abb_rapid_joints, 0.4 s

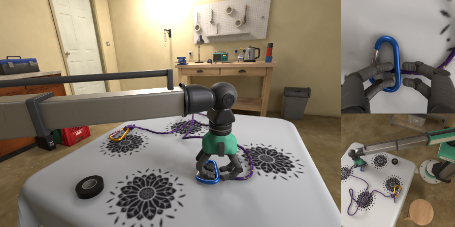R joints -35 276 277 0 -90 19, 896 593 717, 0 0 -100, 96 28 0, 16, tips 18 -16 131, 18 15 130, -18 16 131, -18 -16 131. Torso joints 633. Camera 959 167 1072, -41 84 -34, 90 42 -5
MoveAbsJ [-35.1,275.7,277.1,0.0,-89.9,18.7], vmax, fine, tool0;
g_MoveTo 15.8;
Set_thumb [18.2,-16.5,130.6];
Set_index [18.4,15.4,130.4];
Set_middle [-18.4,16.2,130.6];
Set_ring [-18.4,-15.9,131.0];
Set_torso [633.0];

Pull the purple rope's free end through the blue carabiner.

g_MoveTo 17.9;
Set_thumb [18.2,-16.4,130.6];
Set_index [18.4,16.5,130.4];
Set_middle [-18.4,15.9,130.6];
Set_ring [-18.4,-17.0,130.9];
Set_torso [641.6];
